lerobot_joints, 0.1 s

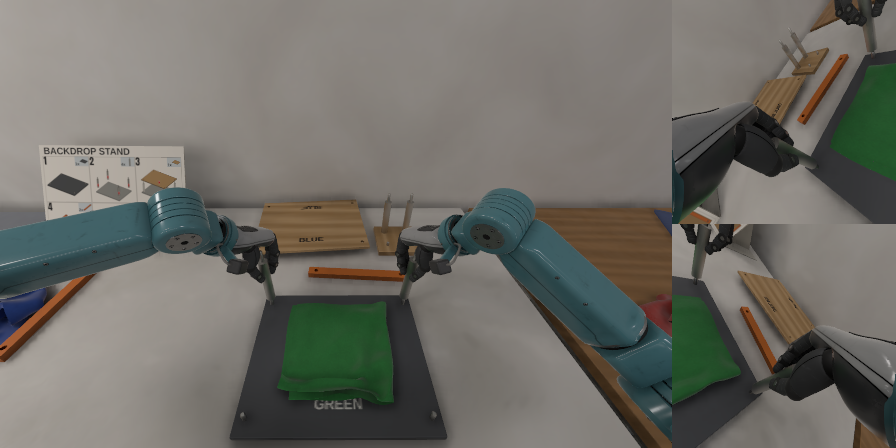R joints 60 35 -40 111 47 -85 25, 556 -151 121, 2 3 -100, 90 43 3, 10, tips 15 34 124, 22 55 125, 4 61 126. L joints 94 47 -86 110 60 -61 45, 556 145 120, 2 -2 -100, -91 42 -2, 11, tips 15 -33 124, 21 -60 125, 4 -59 125. Torso joints 235. Base. Head 0 36. Camera 186 0 506, 81 0 -58, 0 -100 0
{"right_j1.pos": 60.0, "right_j2.pos": 34.9, "right_j3.pos": -39.6, "right_j4.pos": 110.8, "right_j5.pos": 46.9, "right_j6.pos": -85.3, "right_j7.pos": 24.6, "right_grip.pos": 10, "right_thumb_x.pos": 15.2, "right_thumb_y.pos": 33.5, "right_thumb_z.pos": 124.0, "right_index_x.pos": 21.5, "right_index_y.pos": 55.5, "right_index_z.pos": 124.8, "right_middle_x.pos": 3.9, "right_middle_y.pos": 61.0, "right_middle_z.pos": 125.6, "left_j1.pos": 94.2, "left_j2.pos": 47.2, "left_j3.pos": -85.5, "left_j4.pos": 110.4, "left_j5.pos": 60.2, "left_j6.pos": -61.4, "left_j7.pos": 44.8, "left_grip.pos": 12, "left_thumb_x.pos": 15.1, "left_thumb_y.pos": -33.0, "left_thumb_z.pos": 124.2, "left_index_x.pos": 20.9, "left_index_y.pos": -60.0, "left_index_z.pos": 125.4, "left_middle_x.pos": 4.0, "left_middle_y.pos": -58.8, "left_middle_z.pos": 125.4, "t1.pos": 235.3, "forward.pos": 0.0, "left.pos": 0.0, "turn_left.pos": 0.0, "pan.pos": -0.1, "tilt.pos": 35.5}

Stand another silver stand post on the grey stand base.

{"right_j1.pos": 59.3, "right_j2.pos": 34.9, "right_j3.pos": -39.8, "right_j4.pos": 110.7, "right_j5.pos": 46.5, "right_j6.pos": -84.5, "right_j7.pos": 24.4, "right_grip.pos": 0, "right_thumb_x.pos": 15.7, "right_thumb_y.pos": 48.7, "right_thumb_z.pos": 119.0, "right_index_x.pos": 20.6, "right_index_y.pos": 47.8, "right_index_z.pos": 121.8, "right_middle_x.pos": 4.9, "right_middle_y.pos": 50.9, "right_middle_z.pos": 120.6, "left_j1.pos": 93.5, "left_j2.pos": 47.2, "left_j3.pos": -85.8, "left_j4.pos": 110.3, "left_j5.pos": 59.4, "left_j6.pos": -60.9, "left_j7.pos": 45.0, "left_grip.pos": 0, "left_thumb_x.pos": 16.5, "left_thumb_y.pos": -51.0, "left_thumb_z.pos": 118.2, "left_index_x.pos": 20.1, "left_index_y.pos": -47.0, "left_index_z.pos": 120.5, "left_middle_x.pos": 4.1, "left_middle_y.pos": -52.6, "left_middle_z.pos": 122.3, "t1.pos": 235.4, "forward.pos": 0.1, "left.pos": -0.2, "turn_left.pos": 0.0, "pan.pos": 0.0, "tilt.pos": 35.5}
